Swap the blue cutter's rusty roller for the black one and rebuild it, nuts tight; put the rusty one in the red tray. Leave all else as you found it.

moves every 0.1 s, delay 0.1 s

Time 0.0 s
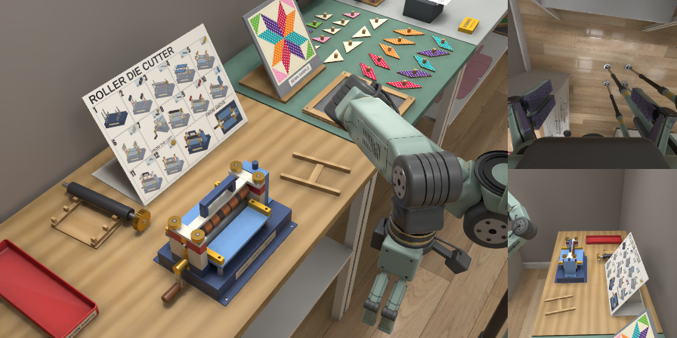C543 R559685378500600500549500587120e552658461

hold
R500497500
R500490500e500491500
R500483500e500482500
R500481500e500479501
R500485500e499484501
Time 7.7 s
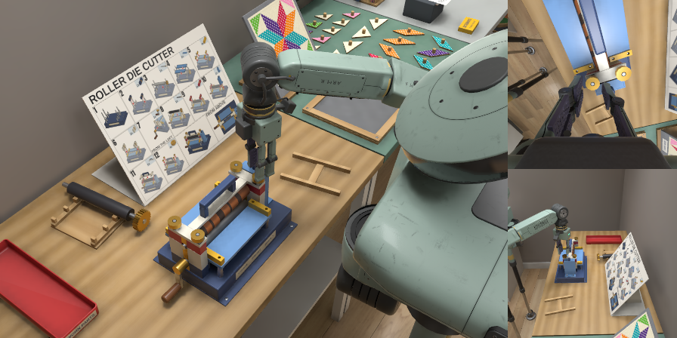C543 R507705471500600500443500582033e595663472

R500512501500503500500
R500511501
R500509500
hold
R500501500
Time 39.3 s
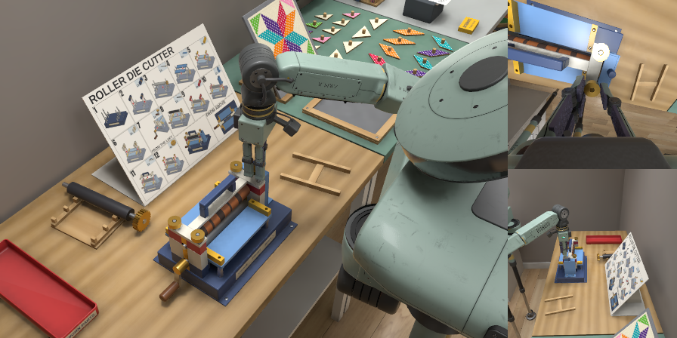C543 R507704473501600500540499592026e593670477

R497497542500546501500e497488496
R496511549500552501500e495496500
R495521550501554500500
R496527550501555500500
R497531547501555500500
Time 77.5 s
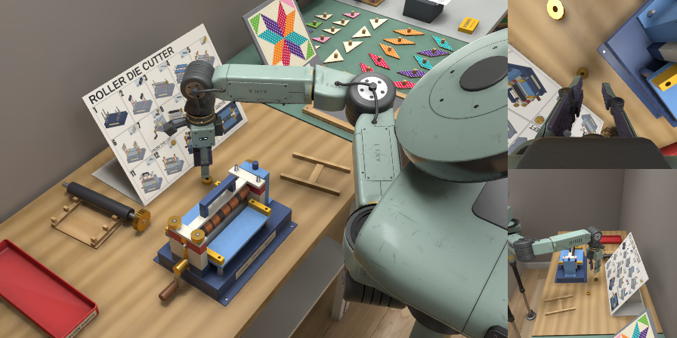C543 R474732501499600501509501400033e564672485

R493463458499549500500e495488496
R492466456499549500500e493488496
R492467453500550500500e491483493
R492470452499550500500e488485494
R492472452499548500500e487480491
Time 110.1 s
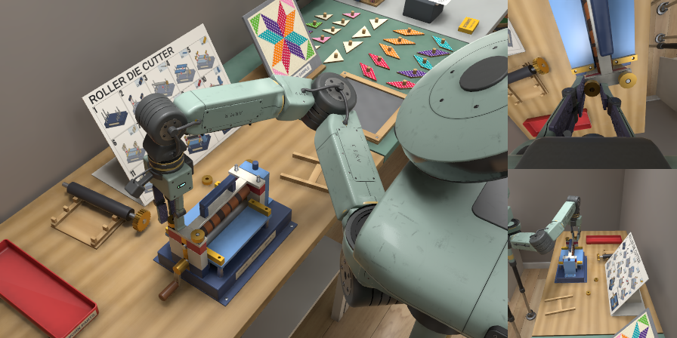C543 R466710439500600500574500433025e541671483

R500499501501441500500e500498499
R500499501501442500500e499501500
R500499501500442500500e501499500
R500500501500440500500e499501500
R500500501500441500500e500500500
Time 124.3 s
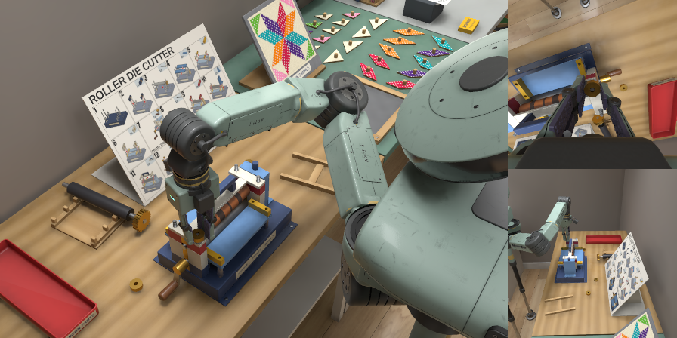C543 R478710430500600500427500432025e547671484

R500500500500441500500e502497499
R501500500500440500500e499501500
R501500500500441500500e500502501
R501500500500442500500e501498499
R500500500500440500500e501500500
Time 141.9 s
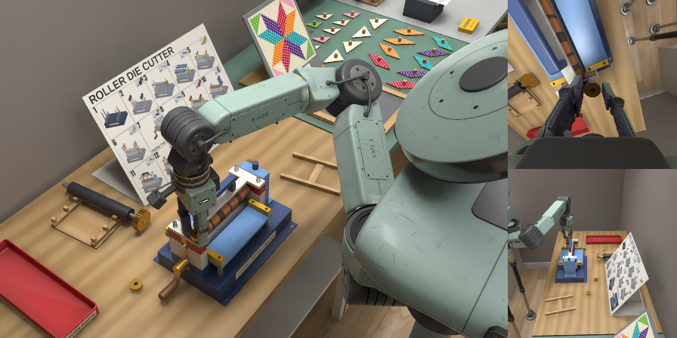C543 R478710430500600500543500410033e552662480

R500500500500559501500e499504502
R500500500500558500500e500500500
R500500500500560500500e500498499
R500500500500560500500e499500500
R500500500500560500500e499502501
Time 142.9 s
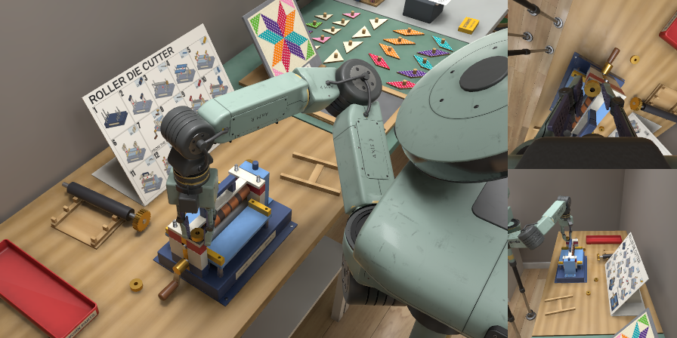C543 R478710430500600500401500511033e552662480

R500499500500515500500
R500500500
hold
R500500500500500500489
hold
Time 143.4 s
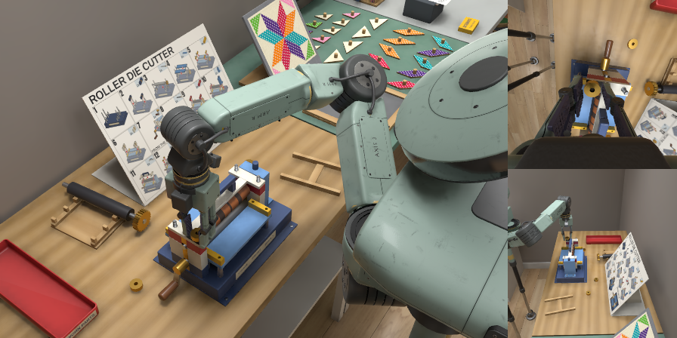C543 R478710430500600500411500545033e554658479

hold
hold
R501500500500498500500
R501500500500479500500
R501500500500456500500e488527512
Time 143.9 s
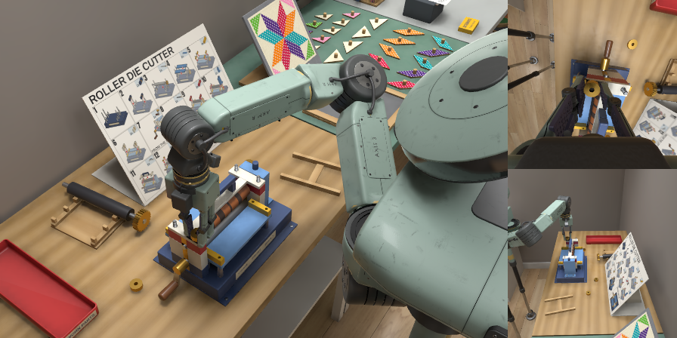C543 R478710430500600500409500541026e554658479

R501500500500444500500
R501500500500440500500
R501500500500441500500e491517505
R501500500500441499500e499502501
R501500500500442500500e499501500
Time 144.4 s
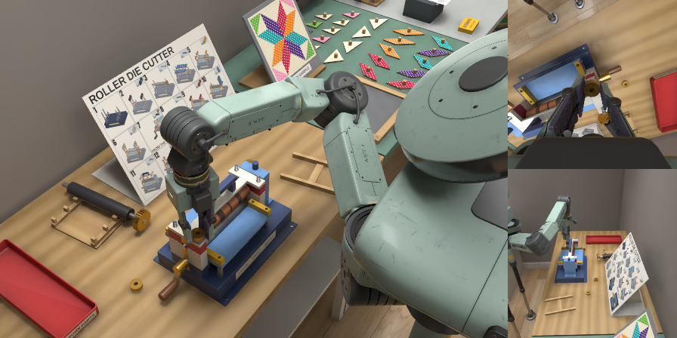C543 R478710430500600500420500440026e547671484

R501500501500441500500e499502500
R500500501500440500500e500499499
R500500501500441500500e500499499
R500500501501441500500e497502500
R500500501501442500500e499500500
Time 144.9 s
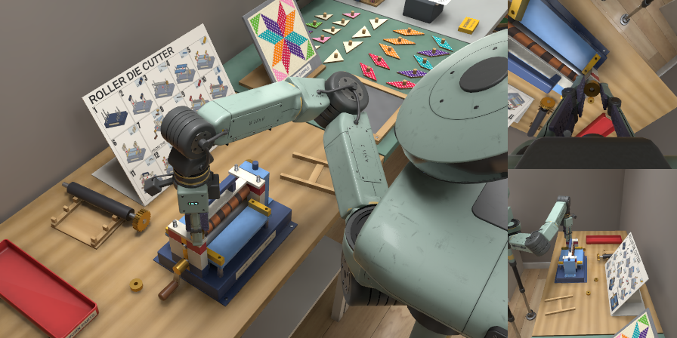C543 R478709430500600500519500402026e547671484

R500500501500441500500e501498499
R500500501500440500500e502497499
R500500501500441500500e499499499
R499500501500441500500e502498500
R499500500500442500500e500498499
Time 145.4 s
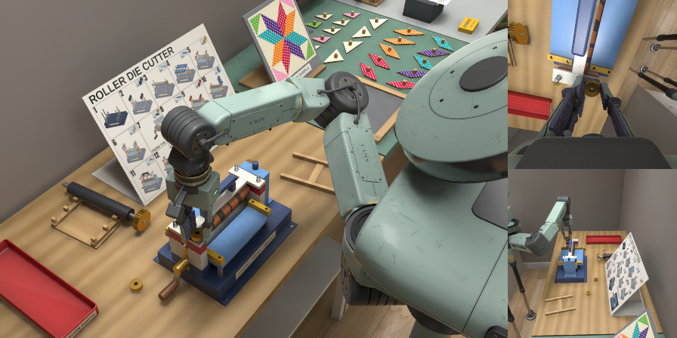C543 R478709430500600500597500475026e547671484

R499500500500442500500e498503501
R499500500500441500500e499502501
R500500500500442500500e501499500
R500500500500441500500e499501500
R500500500500441500500e498502500
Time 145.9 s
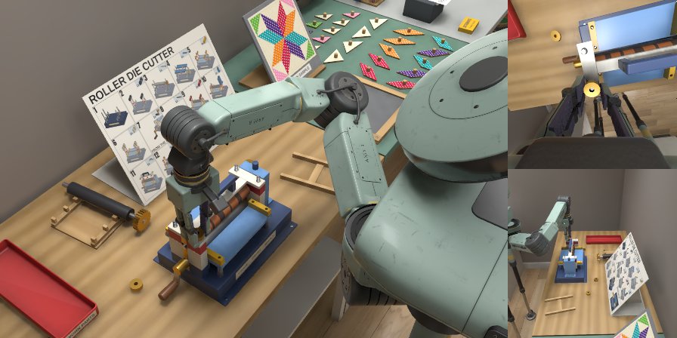C543 R478709430500600500565500576026e547671484

R500500500500442500500e501499500
R500499500500444500500e496505501
R500493500500462500500
R500485499
R499482492500512500500
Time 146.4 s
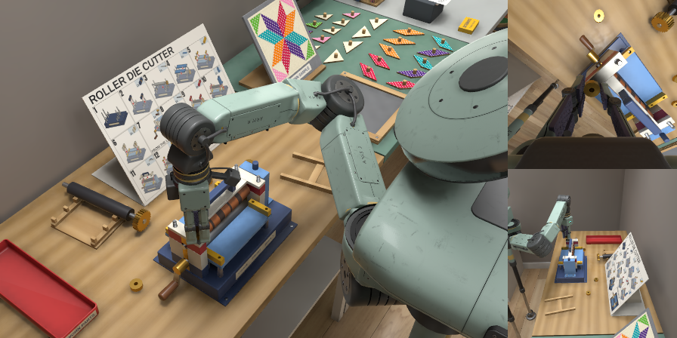C543 R478707430500600499481501598026e545674484

R498485483500533500500
R497497476500545500500
R496511472500550500500e493477489
R496520474500550500500e484497496
R497525476500550500500e482506500
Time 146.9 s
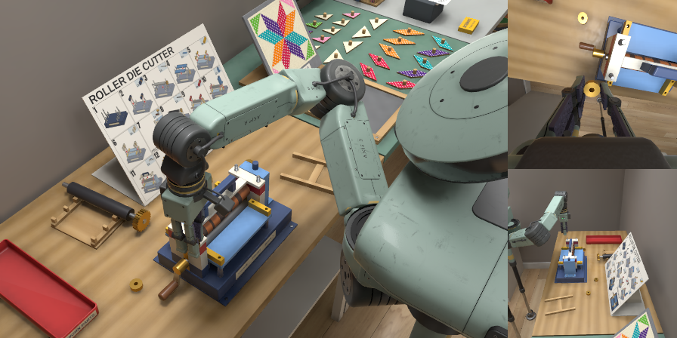C543 R477706419500600501549499587026e543661479

R498529479499551501500e482511501
R498530482500550501500e482514502
R498532485500551501500e483515502
R498532487499551500500e486513501
R499532490499551501500e488516502
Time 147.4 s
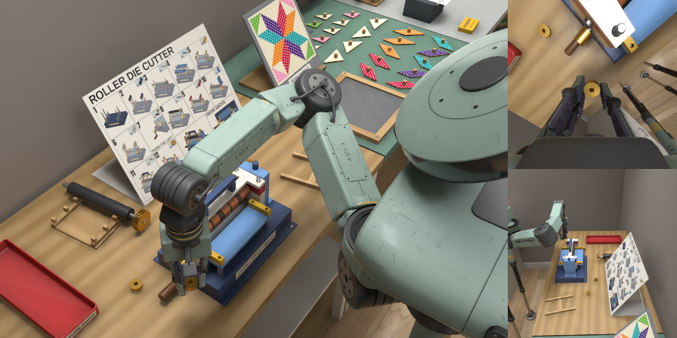C543 R476723409500600501600500510026e533666479

R499534492500551501500e489513501
R499535494500551500500e493501498
R500534496500551500500e496494496
R500530498500542501500e496500499
R500524499500528501500e494516504
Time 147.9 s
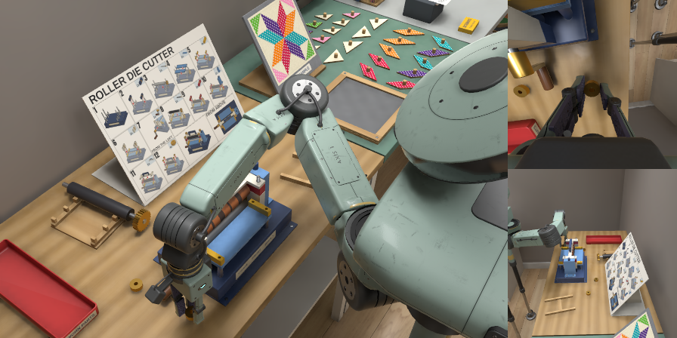C543 R476742405501600501565500424026e528669478

R500519500500515500500e494521505
R501515500
R500507499
hold
R500500500
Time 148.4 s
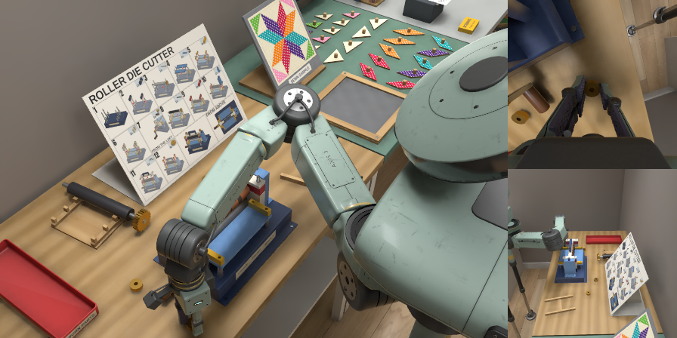C543 R475749405500600501550500413026e525676479

hold
R500500500500500500510
hold
hold
hold
hold
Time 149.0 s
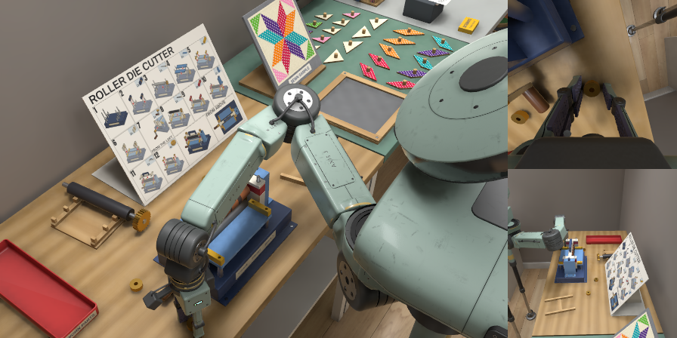C543 R475750405500600500550500413036e525676479

R500492500
R500482500
R500470501500499500500
R500459501500498500500
R501451505500495500500
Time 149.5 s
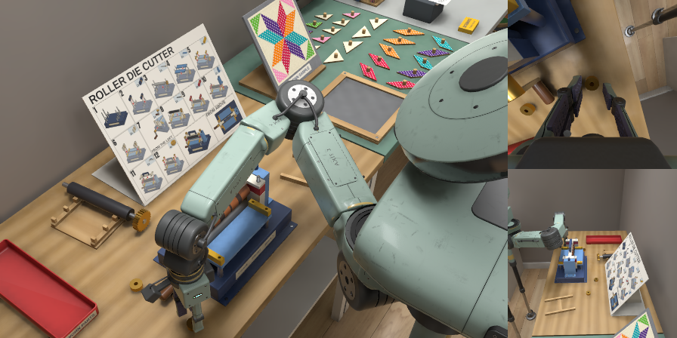C543 R475742405500600500550500414036e527672479

R502445511500491500500
R504445520500490500500
R506447528500489499500
R507453536500489499500
R509459543500490499500
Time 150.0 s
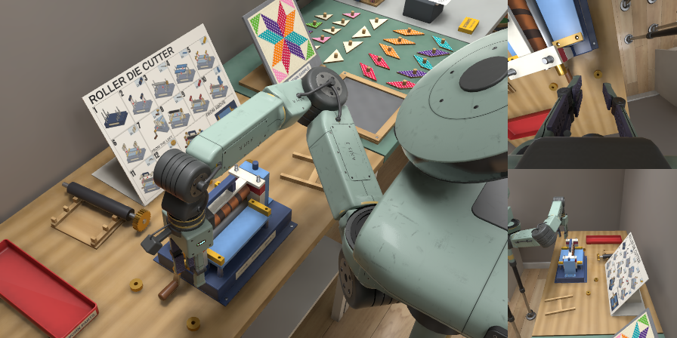C543 R477713413499600500563501422036e537665479

R510468549500490499500
R511475555500489500500e537501504
R511486556501490500500e544491499
R512496554501491499500e538497499
R508511539501493499500e528501499
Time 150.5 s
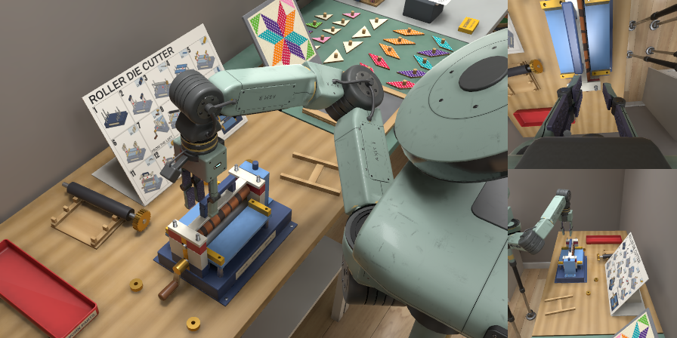C543 R481697437499600499576500435036e556666482

R504523522501495500500e520502499
R502524508e512504501
R501518502e504506502
R500511501500500500500e502505502
R500504500
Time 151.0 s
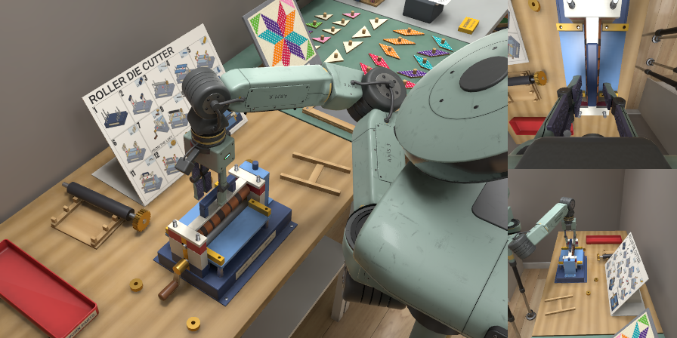C543 R484706452500600500582500442036e565668483

hold
hold
R500500500500500500464
hold
hold
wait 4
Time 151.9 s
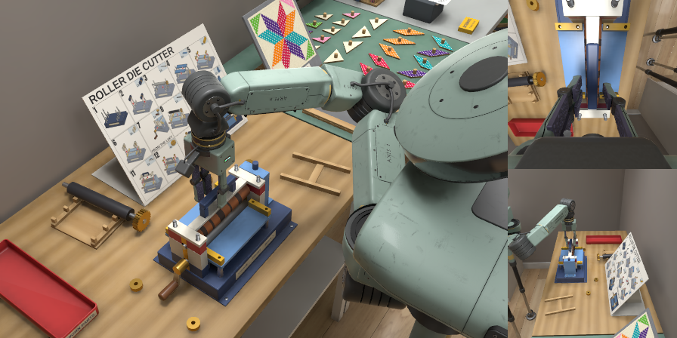C543 R484707452500600500582500442034e566669483

hold
hold
hold
hold
hold
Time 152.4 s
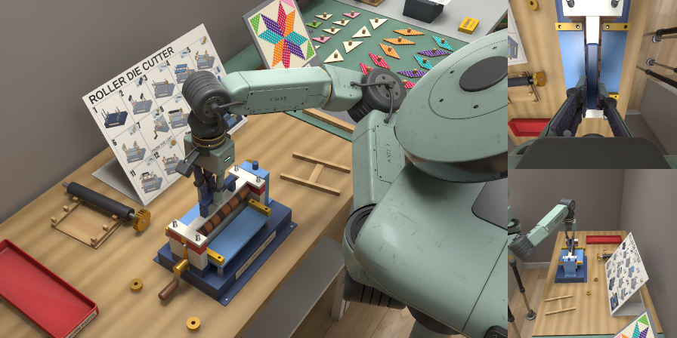C543 R484707452500600500582500442015e566669483

R500499500
R500492500
R500482500
R501473504
R501468512
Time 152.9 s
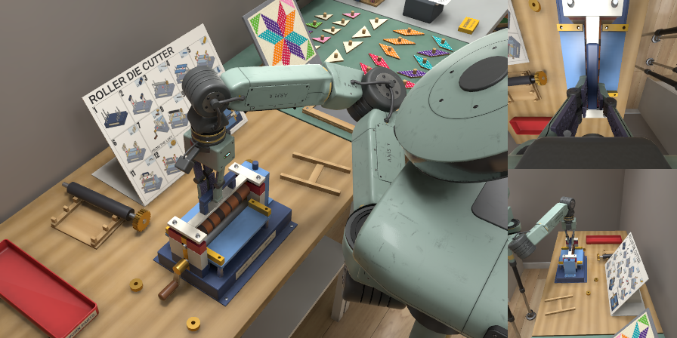C543 R484703452500600500582500442015e565667483

R505477529
R508492546
R509507555e520502498
R509516557e521501497
R510520555e515511501
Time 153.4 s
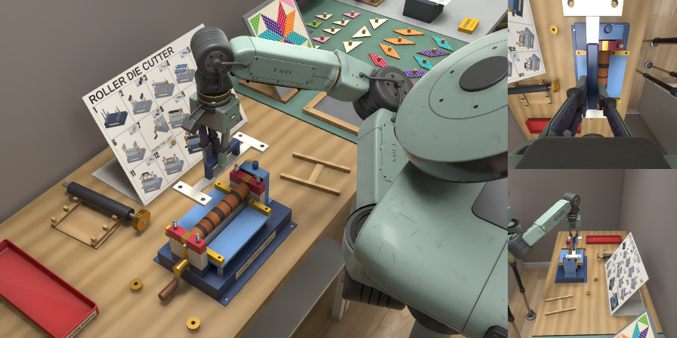C543 R486695470500600499582500442015e570666482

R510525555e512512502
R509527554e510503499
R509528553e507506501
R509529552
R508532552
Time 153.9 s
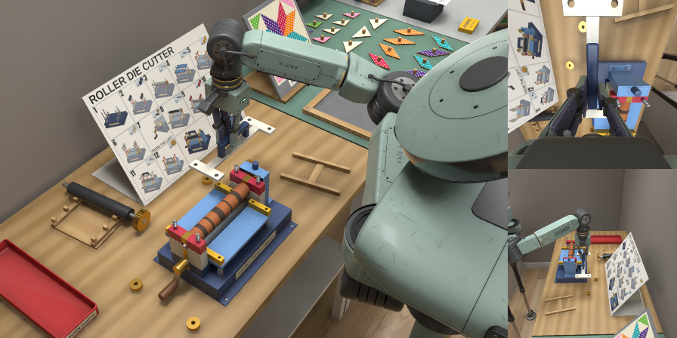C543 R491709500500600499582499442015e576671482

R508533550
R508535549
R507537547
R507539545
R505538534
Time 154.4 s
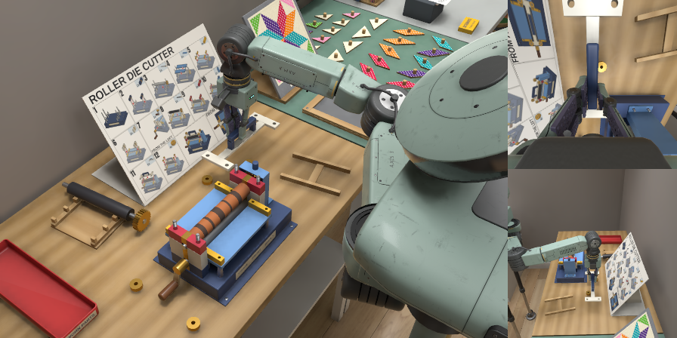C543 R495727528500600499581499442015e573681486

R503534520
R500525508
R499517503
R499508500
hold
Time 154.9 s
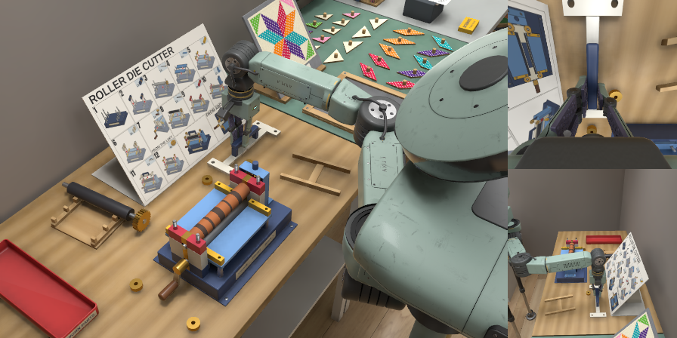C543 R496743538500600500582500442015e571690488

hold
R500501500500500500517
hold
hold
hold
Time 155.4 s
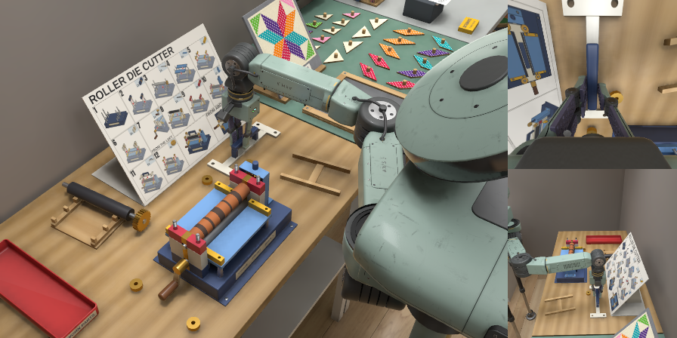C543 R496744538500600500582500442018e571690488

hold
hold
R500496500
R500488500
R500479498500505500500
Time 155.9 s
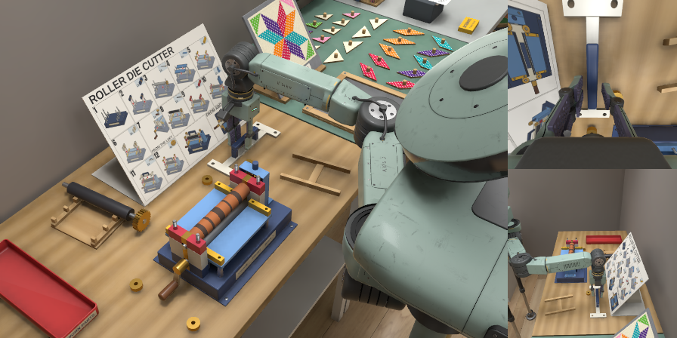C543 R496743538500600500582500442032e571690488

R501471493500519500500
R502467487500533500500
R503469480500543500500
R504473474500549500500
R504475471499551500500
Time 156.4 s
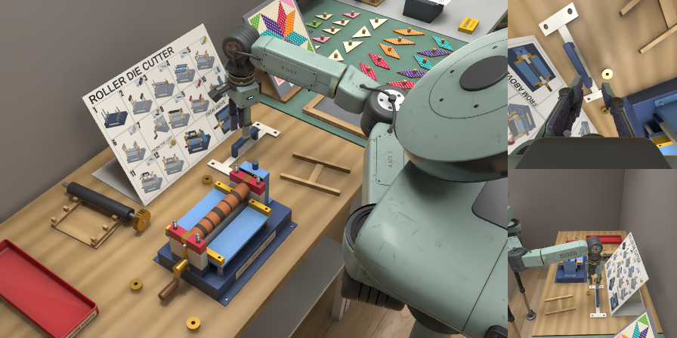C543 R497727531500600501539501408032e574681486

R504477469499551500500
R504479468499551500500
R505479468499551500500
R505480467499551500500
R505481466500551500500
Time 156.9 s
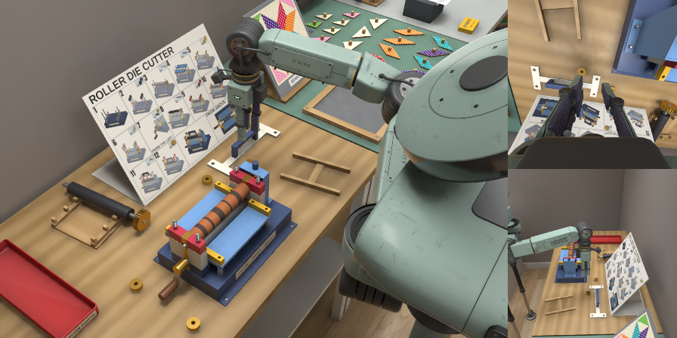C543 R500714514500600500447500415032e582669480

R505482465500552500500e513487489
R504483465499551501500e511501496
R504485466499551501500e510503497
R505487465499551500500e509500496
R506490463499551500500e509501496
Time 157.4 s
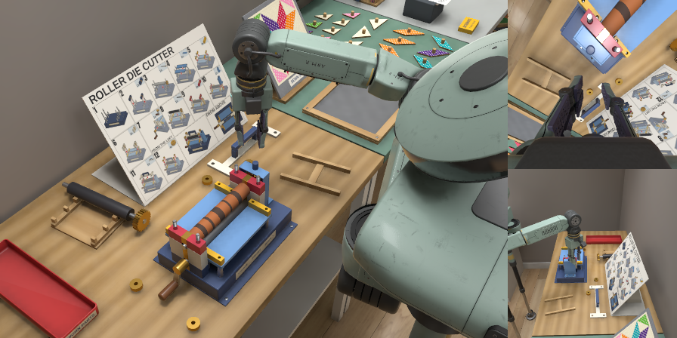C543 R503705495500600501400500497032e589663475

R504498468499545500500e507507500
R503511478499535500500e506510502
R501519489499522500500e505508502
R500519496499510500500
R500513499
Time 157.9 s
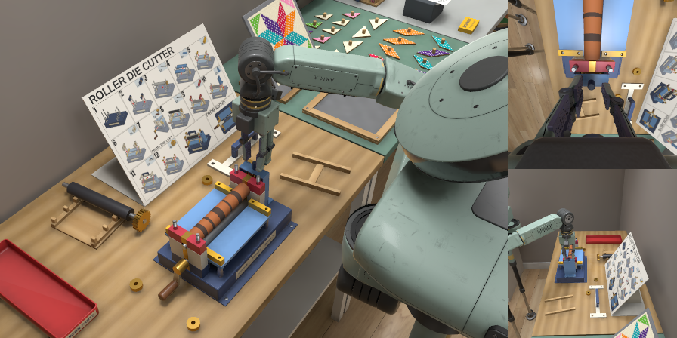C543 R506709482500600500418500557032e594665475

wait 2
R500500500
hold
R500500500500500500468
R500500500
hold
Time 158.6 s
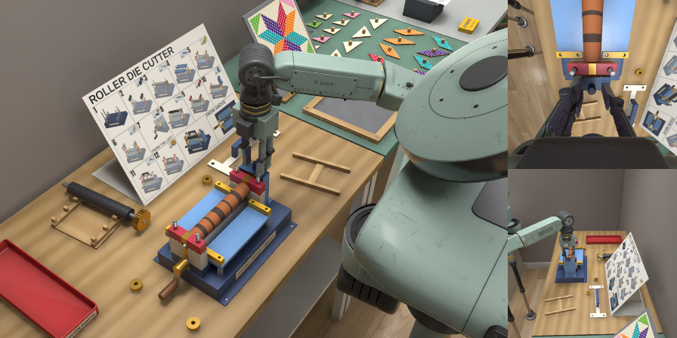C543 R506711482500600500418500558032e594667475

hold
hold
hold
hold
hold
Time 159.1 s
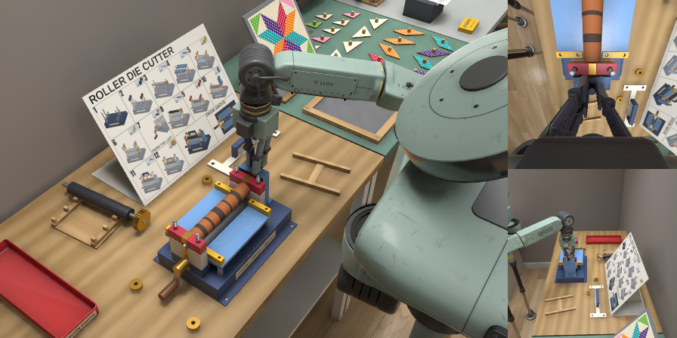C543 R506711482500600500418500558012e594667475

R500497500
R500489500
R501482502
R504480506
R509483512
